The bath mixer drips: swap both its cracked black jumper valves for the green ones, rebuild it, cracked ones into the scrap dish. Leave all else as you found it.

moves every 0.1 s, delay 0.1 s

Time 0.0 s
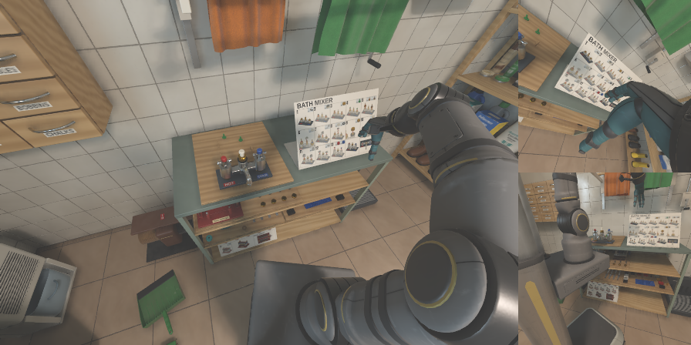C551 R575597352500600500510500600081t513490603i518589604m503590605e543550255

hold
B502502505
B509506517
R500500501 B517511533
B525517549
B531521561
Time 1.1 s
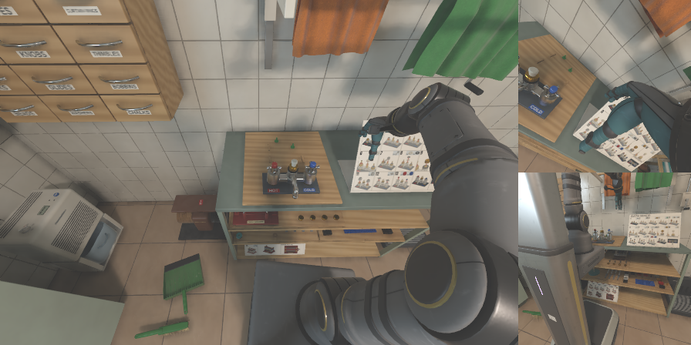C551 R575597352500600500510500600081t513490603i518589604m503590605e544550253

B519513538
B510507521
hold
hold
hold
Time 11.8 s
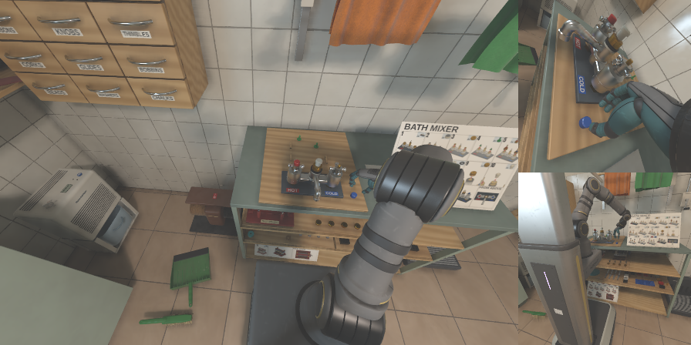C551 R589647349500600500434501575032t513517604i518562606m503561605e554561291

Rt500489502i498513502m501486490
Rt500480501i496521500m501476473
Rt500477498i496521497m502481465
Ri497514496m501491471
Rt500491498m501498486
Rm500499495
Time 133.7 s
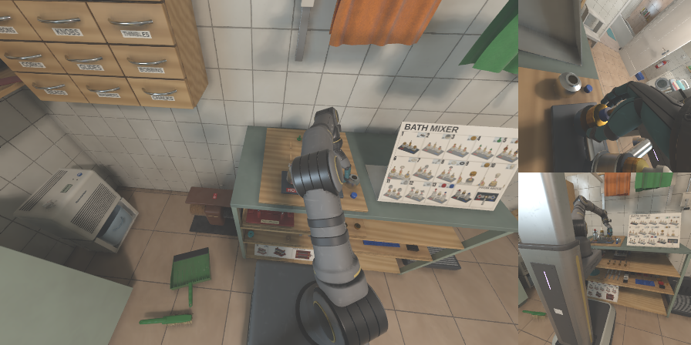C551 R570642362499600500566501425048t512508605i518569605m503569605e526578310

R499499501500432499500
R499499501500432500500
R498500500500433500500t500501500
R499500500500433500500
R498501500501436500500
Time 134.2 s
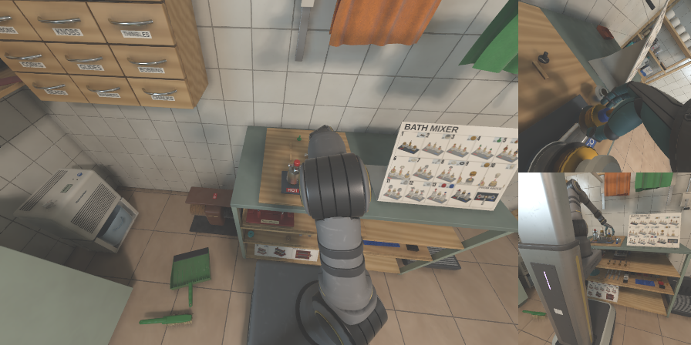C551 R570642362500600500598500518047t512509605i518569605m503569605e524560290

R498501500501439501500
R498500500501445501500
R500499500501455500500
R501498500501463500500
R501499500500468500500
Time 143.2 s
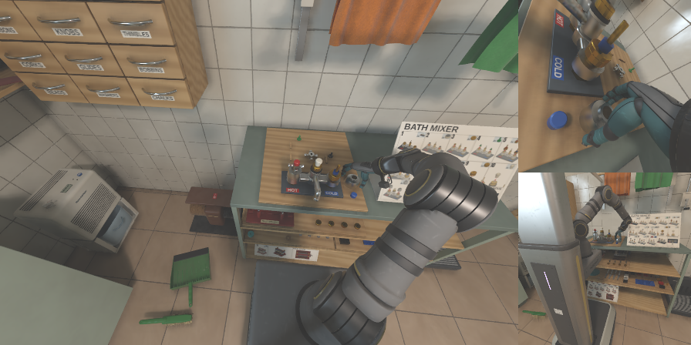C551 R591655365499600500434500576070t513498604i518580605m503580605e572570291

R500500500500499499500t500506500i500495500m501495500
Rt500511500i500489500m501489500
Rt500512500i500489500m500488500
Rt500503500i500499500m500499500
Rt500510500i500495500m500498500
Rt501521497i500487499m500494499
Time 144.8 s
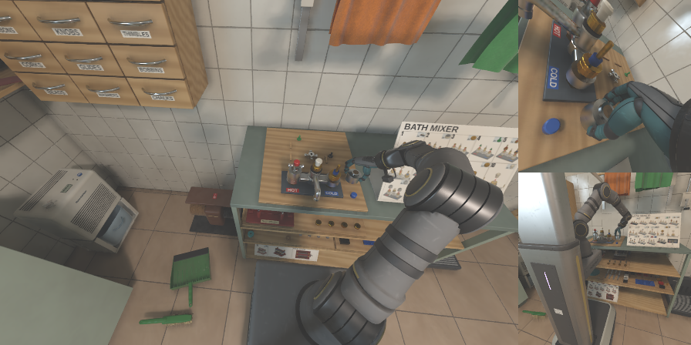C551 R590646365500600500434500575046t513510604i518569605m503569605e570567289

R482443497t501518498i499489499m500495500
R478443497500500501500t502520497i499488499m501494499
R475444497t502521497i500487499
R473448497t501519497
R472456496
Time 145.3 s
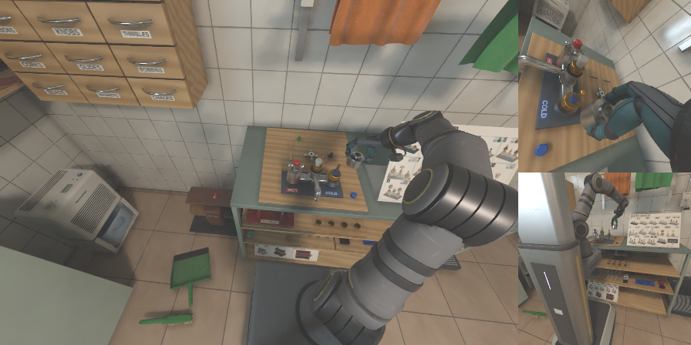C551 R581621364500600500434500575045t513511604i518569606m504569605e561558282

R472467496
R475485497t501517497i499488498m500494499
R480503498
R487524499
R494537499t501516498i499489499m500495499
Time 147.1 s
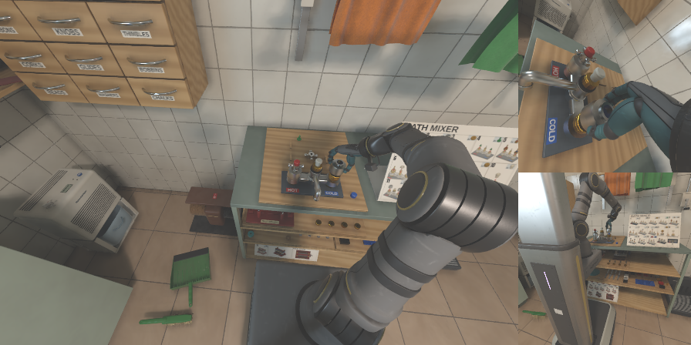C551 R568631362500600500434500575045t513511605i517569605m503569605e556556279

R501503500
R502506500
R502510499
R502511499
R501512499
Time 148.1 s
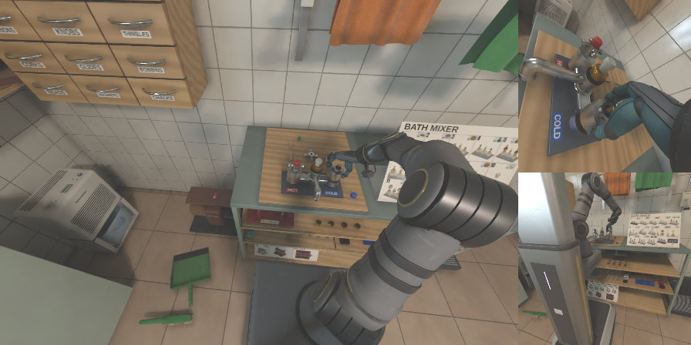C551 R569638362500600500434500575045t513511604i517569605m503569605e557557281

hold
hold
hold
R501502500
R501505500
R500506500
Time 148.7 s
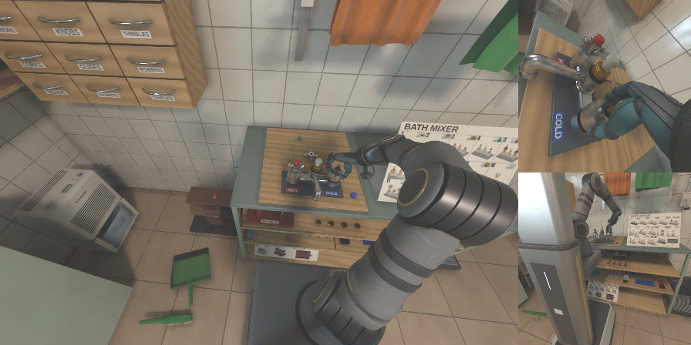C551 R569640362500600500434500575045t513511604i517569605m503569605e558557282

R500504501
R500502501
hold
hold
hold
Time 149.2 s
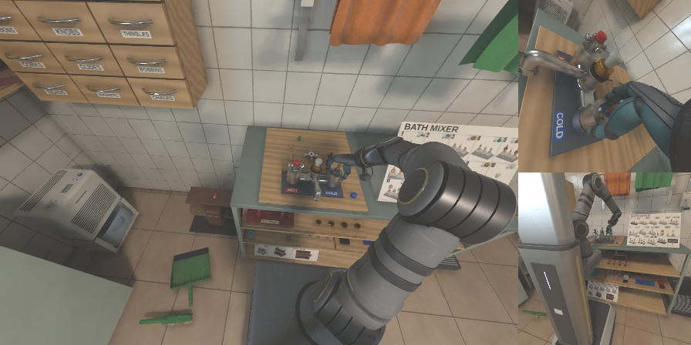C551 R569642362500600500434500575045t513511604i517569605m503569605e559558282

Rt500509499i500494499m500497499
Rt500499500i500499500m500499500
Ri500501500m500501500
Rt500499500i500502500m500502500
Rt500499500i500502500m500503500
Rt500498500i500503500m500503500
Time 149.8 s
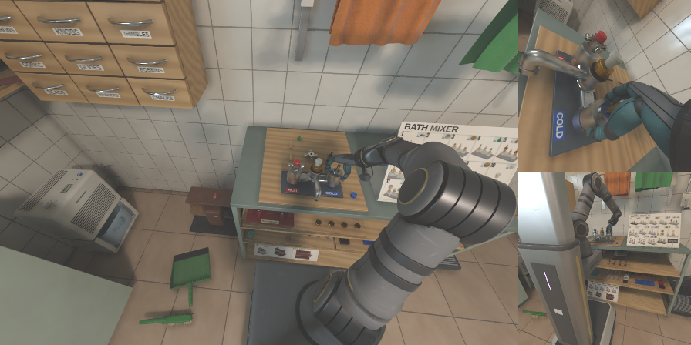C551 R569642362500600500434500575050t513509604i518571605m503571605e559558282

Rt500494500i500505500m500505500
Ri500503500
Ri500502500
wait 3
R500494500
R500487500
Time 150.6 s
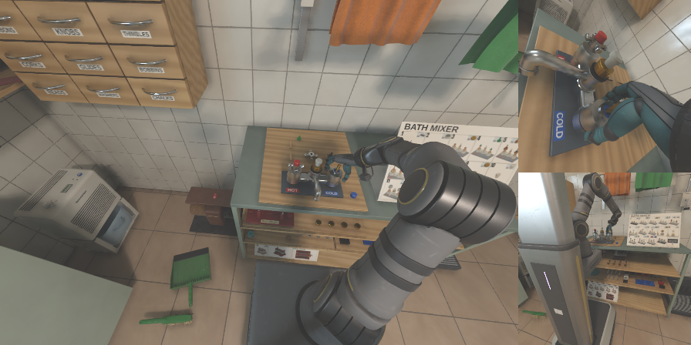C551 R569642362500600500434500575060t513503605i518576605m503576605e559558282

R500475501
R499465503
R497457510500499500500
R495455516
R496468515500499500500
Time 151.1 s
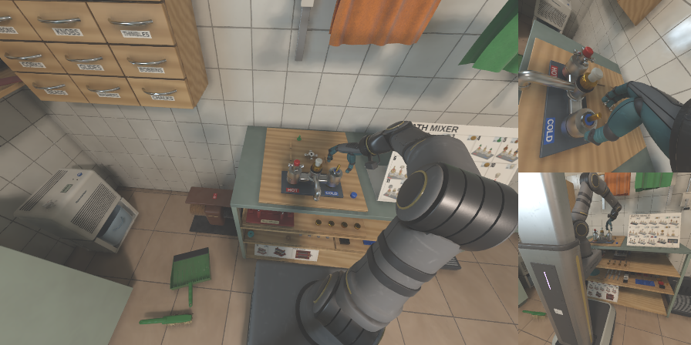C551 R568628364500600500434500575060t513503605i518576605m503576605e556556280

R498484508
hold
hold
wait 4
R501501501
hold
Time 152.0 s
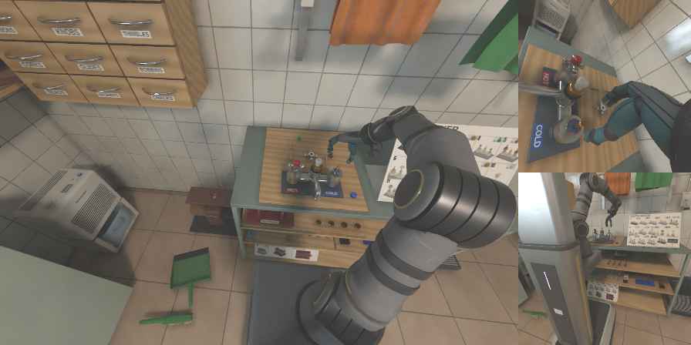C551 R568622367500600500433500574060t513503605i518576605m503576605e555556280

hold
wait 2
Rt500499500i500502500m500495499
Rt500495500i498507500m500481492
Rt500490499i496511499m501465474
Rt500489499i496510499m502468463
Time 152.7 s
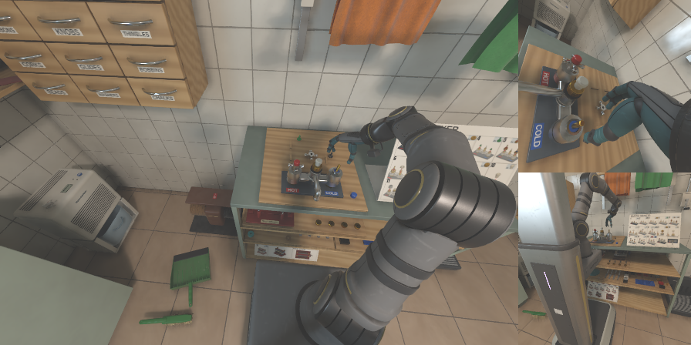C551 R568622367500600500433500574059t513500605i517581606m503562600e555556281

Rt500491499i497506499
hold
Rm500498494
Rm500500496
hold
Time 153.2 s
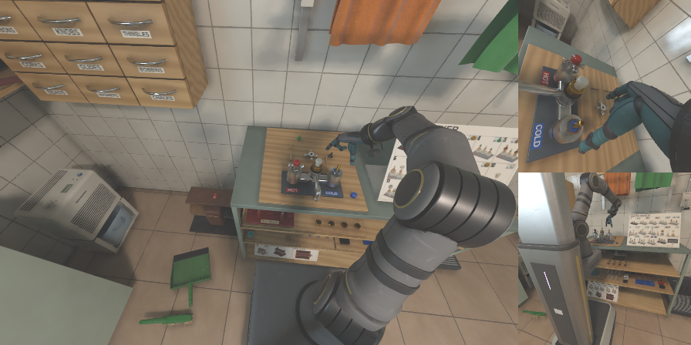C551 R568622367500600500433500574060t513489603i513589604m505536565e555556281

hold
Rm500500499
hold
R500498501t500508501i500492501
R499495504t500513501i500487501
R497492510500499500500t500515501i500485501
R493494523t500507500i500498500
R489498536t500509500i500491500m500500499
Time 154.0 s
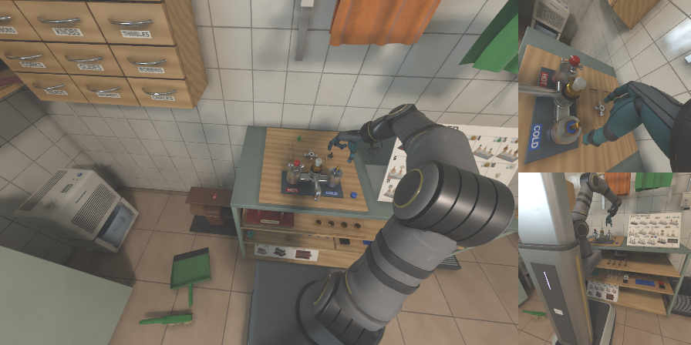C551 R567621368500600500433500574042t513501604i513576605m505536563e555556281

R486508547500499500500t500504500i500497500m501500500
R484517553500498500500t500508500i500493500m500500499
R484528554t501518498i501484499m500500498
R485536551t500499500i500501500m500500501
R487544544501499500500i500505500m500500501
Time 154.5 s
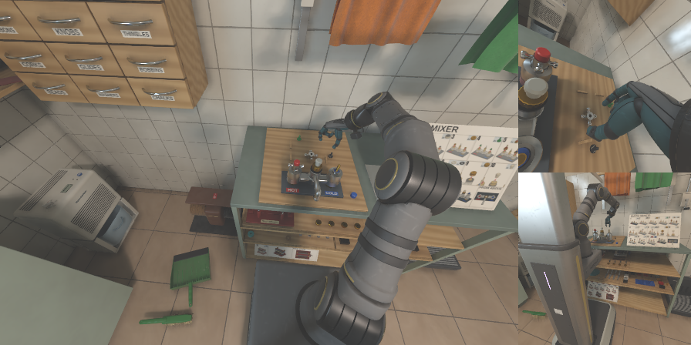C551 R562625388500600499431501572025t513514604i513566605m505537561e559567297

R489548535
R493547524501499500500
R497542515501499500500
R499532507
R500522503
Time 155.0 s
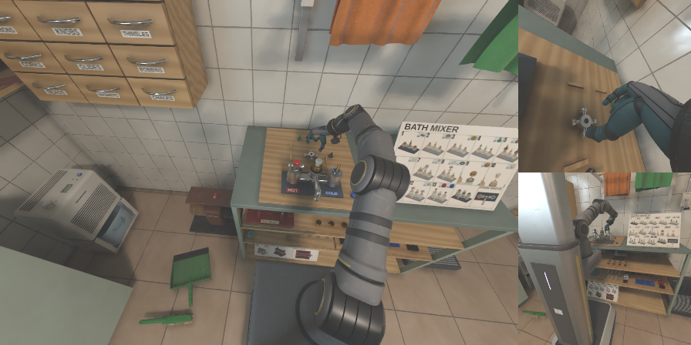C551 R557645402500600499430500571033t513508605i513570605m505536562e560584311

R500511500
R500505500
hold
hold
hold
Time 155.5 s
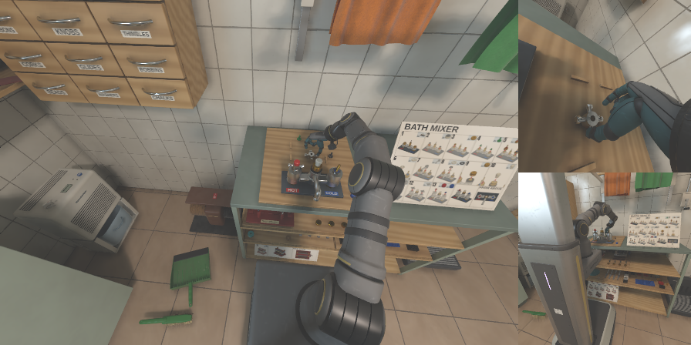C551 R557651403500600500430500571033t513508604i513570605m505536562e560587312

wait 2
R501504499500503500500t500505500i500497500
R501509499500507500500t500506500i500495500
R501513499500509500500t500506500
R500514499500508500500t500504500i500495500
R500512499t500504500i500495500
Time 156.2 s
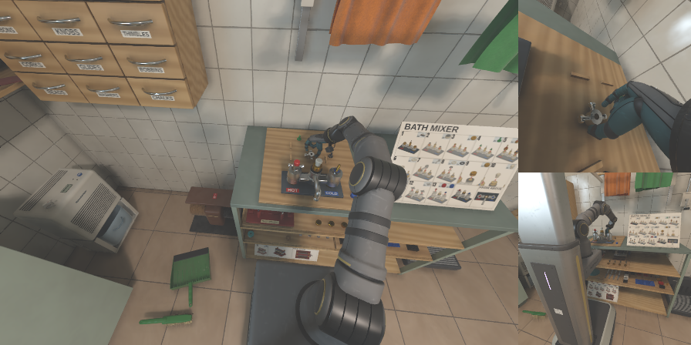C551 R557655403500600500435500576025t513513605i513566605m505536562e560586312

R500509500t500504500i500495500
R500505500t500504500i500495500
R500502500t500504500i500495500
Rt500504500i500495500
Rt500504500i500495500
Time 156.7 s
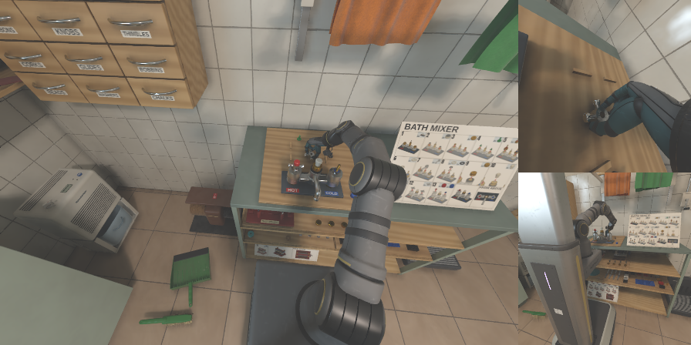C551 R557658403500600500437500578016t513519605i513558605m505536562e560586312

Rt500505500i500495500
Rt499500500i500499500
Rt500505499i500495499
R501499500t500510498i501490497m500500497
R501494500500501500500t501514496i502486495
R501486499
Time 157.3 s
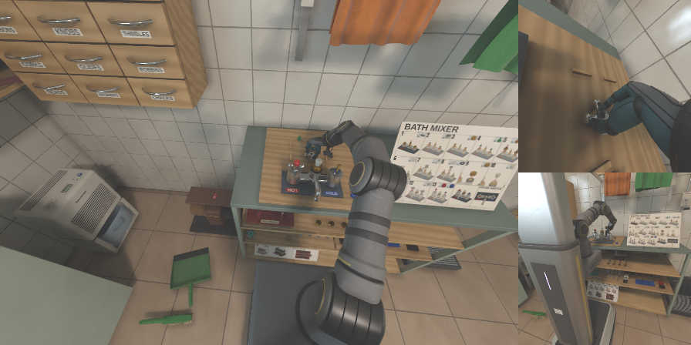C551 R557658403500600500437500578011t513522605i513555605m505537561e560586312

R501473495500502500500t501515496i502486496m500500497
R503463491500503500500
R506453483500505500500t501513497i501488497m500500497
R508449474500506500500t501514496i501486496m500500497
R510449465500506500500t502515496i502485495
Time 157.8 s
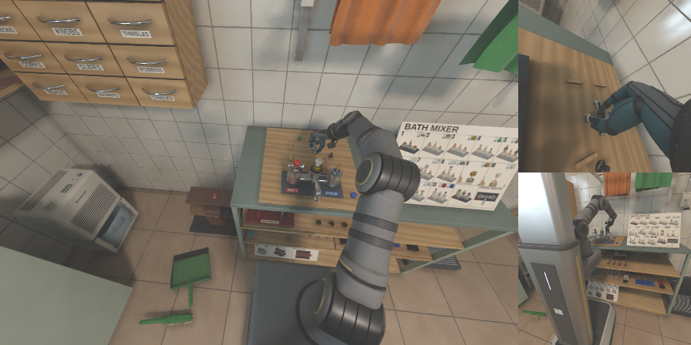C551 R558643399500600500441500581010t513523604i513555605m505537557e559578307

R512453458500506500500m500500498
R514458453499506500500m500501498
R515464449499506500500t501515495
R516471447499506500500
R515478448499505500500
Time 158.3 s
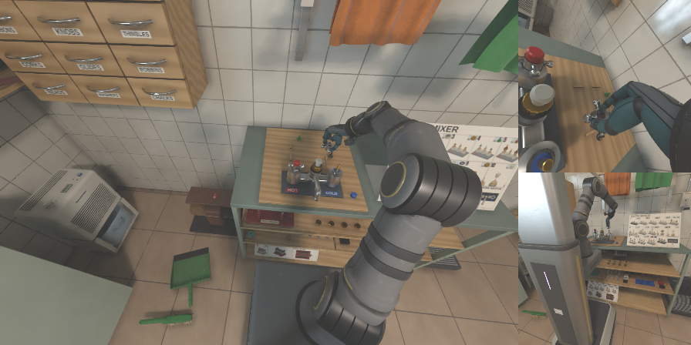C551 R564624379500600501450500586011t513523604i513554605m505538553e555560288

R513488454499505500500
R511498463
R507507477499502501500
R504511489
R501510497
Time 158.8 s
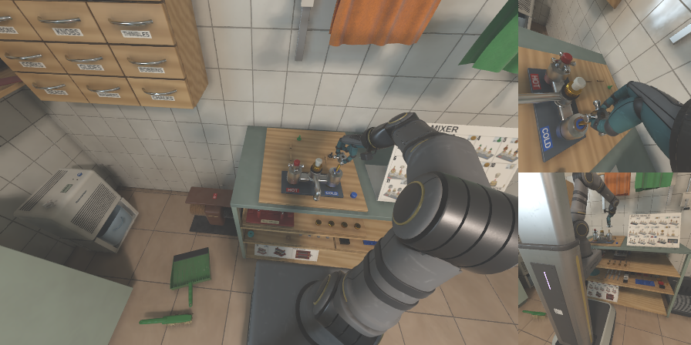C550 R568621362500600500455500589011t513523604i513554605m505538553e549552273

hold
hold
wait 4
R500501500501500499500
R499503500
R499504500501497499500
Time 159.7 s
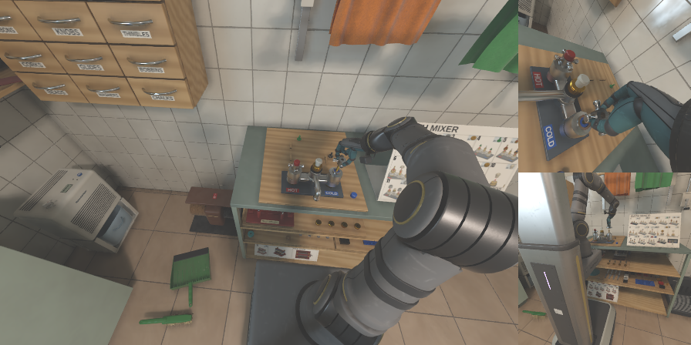C551 R569624362500600500455500589011t513523604i513554605m505538553e550552273

R499504500500492500500
R500504500500488500500
R501504500500485500500
R501504500500486500500
R501504500500488500500
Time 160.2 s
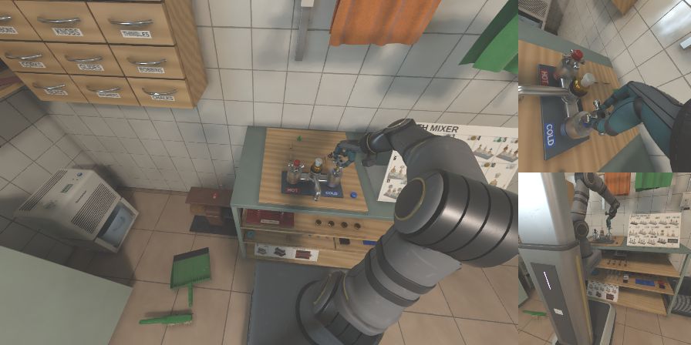C551 R568626362501600501444500583011t513523604i513554605m505538553e552553275

R500503500500492500500
hold
hold
hold
R501503500
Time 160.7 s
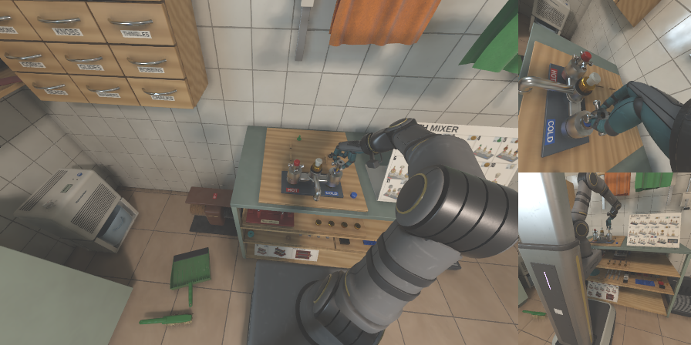C551 R568627362500600501435500576011t513523604i513554605m505538553e554554278

R501507500
R500511500
R500513500
R500512500
R500510500
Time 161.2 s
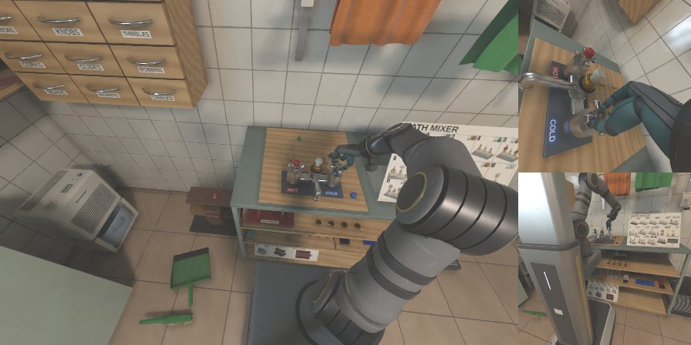C551 R568631361500600501435500576011t513523604i513554605m505538553e555555278

R500506500
hold
hold
hold
Rt501511497i502488496
Rt500504499i500496499
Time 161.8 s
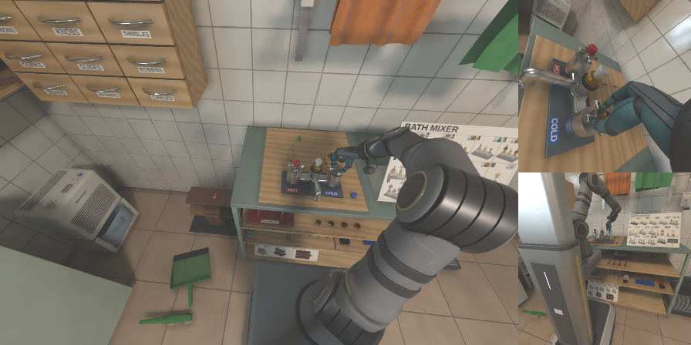C551 R568633361500600501435500576011t513523604i513554605m505538553e555555279

Rt500499500i500501500
Rt500499500i500501500
Rt500499500i500502500
Rt500498500i500502500
Rt500495500i500506500m500500501
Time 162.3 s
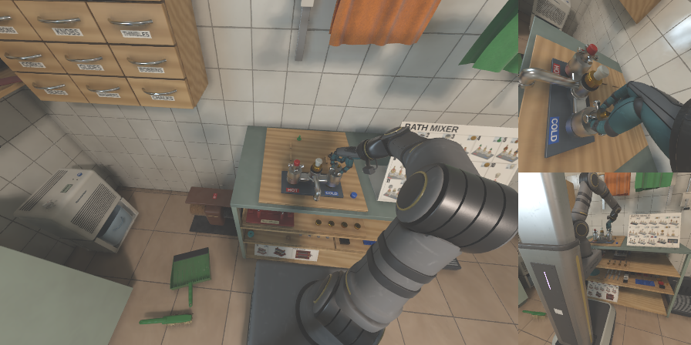C551 R568633361500600501435500576014t513520604i513556606m505538553e555555279

Rt500492500i500509500m500499505
Rt500494500i500507500m500499506
Rm500499506
Rm500500504
Rm500500503
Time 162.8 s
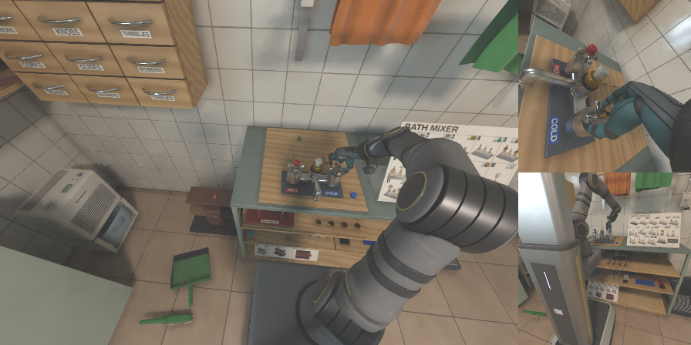C551 R568633361500600501435500576025t513513604i513565606m505536559e555555279

hold
hold
R500493500
R501485500
R505473498
R508467496
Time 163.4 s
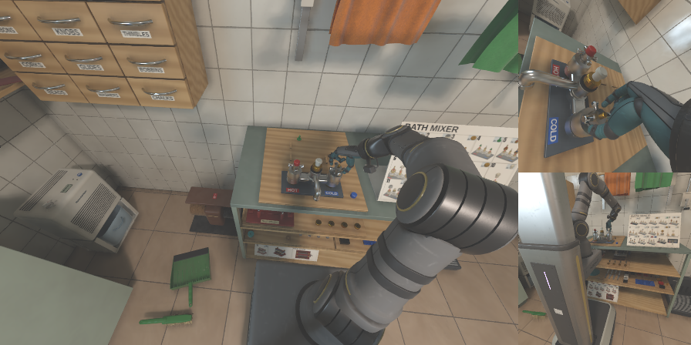C551 R568631361500600501435500576025t513513604i513566606m505536562e555555278

R508474496
hold
hold
hold
hold
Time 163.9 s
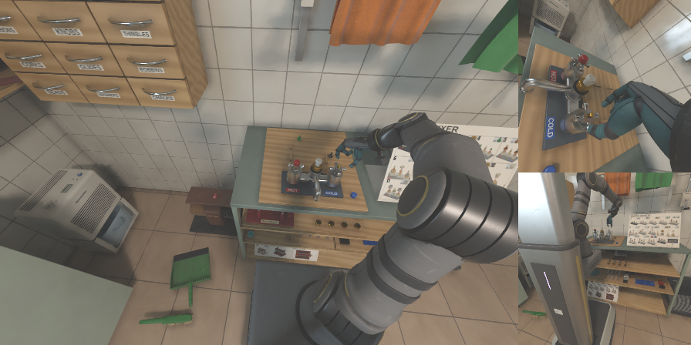C551 R571622360500600501435500576025t513513604i513566606m505536562e553554276

R500499500t500498501i500504501m500500504
Rt500491501i501511501m499501518
Rt500483500i503518499m498519535
Rt500480498i504518498m498547537
Rt500485498i504513498m499545524
Rm500534507
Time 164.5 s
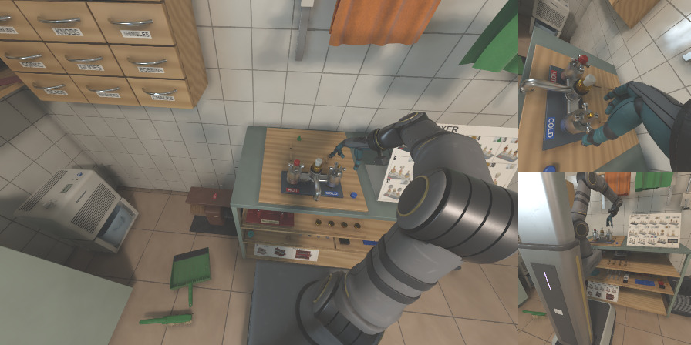C551 R570622360500600501435500576068t513495604i516586605m503565604e553554276

Rm500516500
Ri500501500
hold
Rt500502501i500497501m500498500
R503495499t500508501i500491501m500492500
R506490497t500511501i500486501m500489500
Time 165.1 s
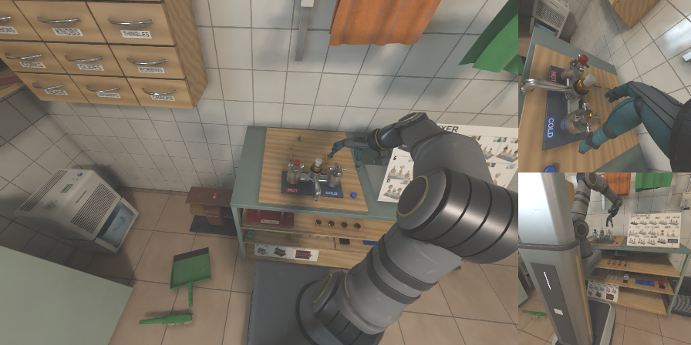C551 R570622360500600501435500576081t513490603i518588605m503589606e553554276

R516487492t500512501i500489500m500489500
R524489487i500490500m500489500
R534501482t500506499i500489500m500488500
R537515479t500503499i500495500m500489500
R533534481t500507499i500496499m500495499
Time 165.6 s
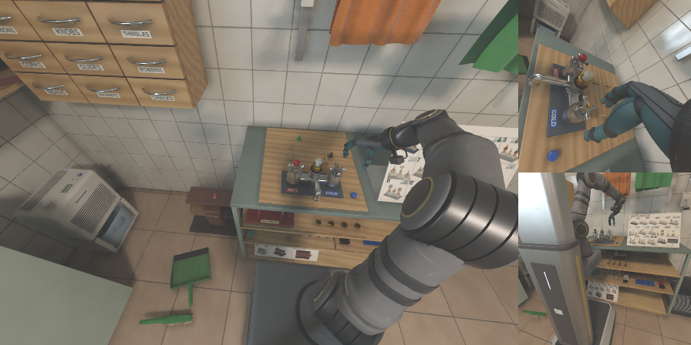C551 R578618356501600501435499576053t513504605i518569606m503571606e554554275

R526547486499499500500t500499500m500500499
R517555491t500503500i500494500m500499500
R511555495t500501499i500499500
R505549497t500503499
R502541499t500504500
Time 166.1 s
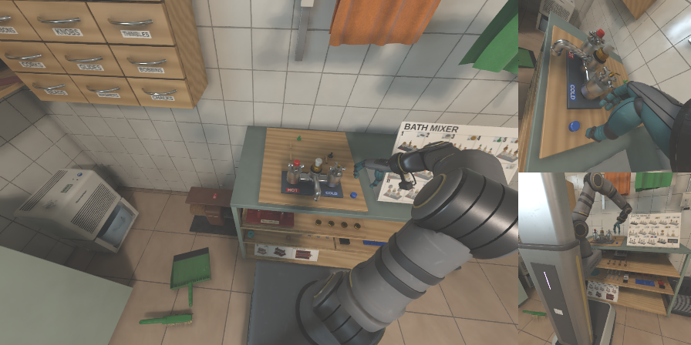C551 R589638350500600500434500575043t513509605i518563605m503566605e562558279

R500531500i500498500m500499500
R500521500t500509499i500494499m500497499
R500511500t500501500i500500501m500499500
Rt500501500i500503500m500501500
hold
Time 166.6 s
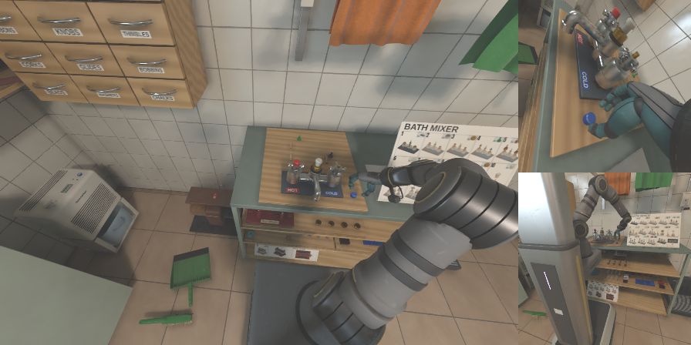C551 R589651349500600500434500575034t513516604i518561605m503563605e567561282

Rm500501500
hold
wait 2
R499504500
R499509501
R499513501
